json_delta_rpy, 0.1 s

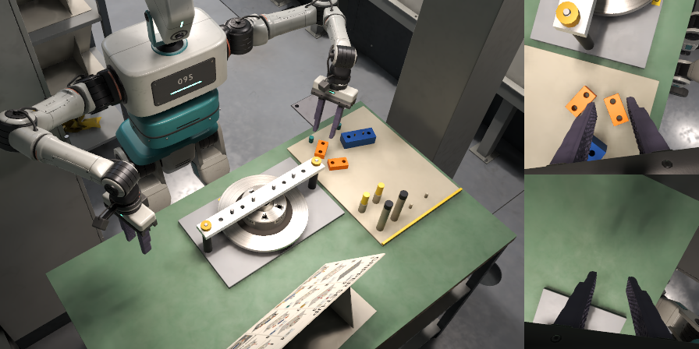R 483 -331 215, 0 0 -100, -96 -28 0, 45. L 381 350 127, 12 -22 -97, -90 -44 -1, 45. Base. Camera 1218 -507 1414, -49 37 -79, 56 83 3

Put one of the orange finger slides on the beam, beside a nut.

{"left": {"position": {"x": -2.4, "y": 3.1, "z": -17.0}, "rotation": {"roll": -1.3, "pitch": -0.7, "yaw": 3.4}}}
